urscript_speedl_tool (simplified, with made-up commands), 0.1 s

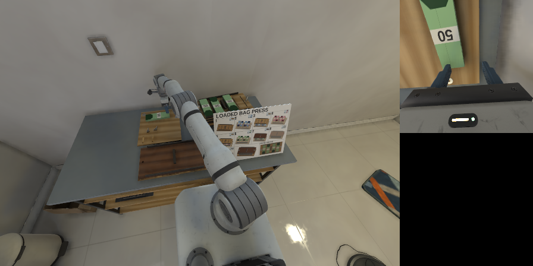R -238 704 752, 0 100 0, -17 0 99, 67. Base. Head -10 53. Camera 755, 0 80 60, 100 0 0

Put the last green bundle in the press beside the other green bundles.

speedl(in_tool([0.025, -0.021, -0.022, 0.00, 0.00, 0.00]), a=5)
rq_move(99)
set_base([0.000, 0.000, 0.00])
set_head([0.00, 0.00])
